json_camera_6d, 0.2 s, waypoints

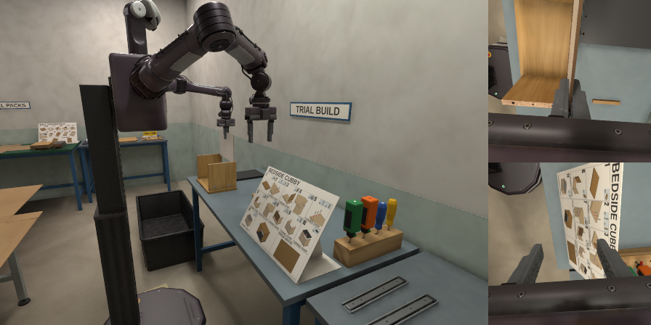R 62 -90 950, 0 97 24, 91 -10 40, 70. L -118 -166 1637, 0 97 25, 91 -10 40, 2. Base. Camera 556, 0 -97 -24
{"right": {"position": [0.062, -0.090, 0.950], "rotation": [-0.408, -0.223, 0.885, 0.913, -0.099, 0.396], "gripper": 0.070}, "left": {"position": [-0.118, -0.166, 1.637], "rotation": [-0.414, -0.225, 0.882, 0.910, -0.101, 0.402], "gripper": 0.002}, "base": [0.000, 0.000, 0.000]}

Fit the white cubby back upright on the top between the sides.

{"right": {"position": [0.063, -0.089, 0.951], "rotation": [-0.408, -0.224, 0.885, 0.913, -0.098, 0.396], "gripper": 0.070}, "left": {"position": [-0.118, -0.166, 1.637], "rotation": [-0.414, -0.219, 0.883, 0.910, -0.104, 0.401], "gripper": 0.000}, "base": [0.000, 0.000, 0.000]}
